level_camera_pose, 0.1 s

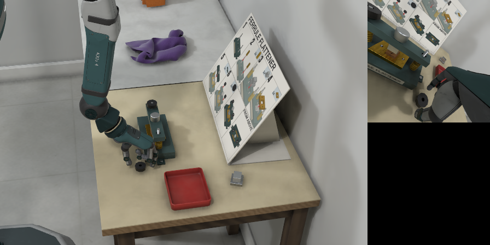R -104 1100 1153, 0 100 0, 100 0 -10, 33, tips 15 14 124, 15 80 125, 7 44 69. Base. Camera 1129, 1 64 77, 100 -2 0
R474775538500600500600500490033t500500500i500500500m500500500 B500500500

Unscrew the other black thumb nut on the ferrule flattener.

R475766541500600500600500493030t501501500i499498500m500500505
